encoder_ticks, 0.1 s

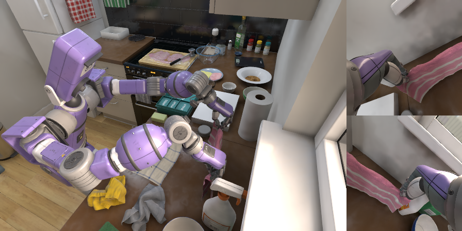R joints 134 22 -87 59 -108 72 -140, 719 -115 168, 6 0 -100, 100 0 6, 0, tips 15 41 124, 21 49 125, 5 47 125, -12 47 122. L joints 120 15 -54 56 46 -85 31, 724 105 167, 5 0 -100, -100 0 -5, 0, tips 15 -36 125, 21 -48 125, 4 -47 124, -12 -47 122. Torso joints 370. Base. Camera 723 -506 754, -24 71 -66, 96 29 -5
3577,2298,1062,2723,817,2866,451,0,15,41,124,21,49,125,5,47,125,-12,47,122,3416,2213,1435,2684,2567,1081,2398,0,15,-36,125,21,-48,125,4,-47,124,-12,-47,122,370,0,0,2048

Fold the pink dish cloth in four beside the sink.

3577,2298,1062,2724,817,2866,450,0,20,78,103,18,26,113,5,35,119,-12,48,122,3416,2214,1435,2685,2567,1081,2398,0,21,-76,103,18,-24,112,5,-38,119,-12,-47,122,370,0,0,2048
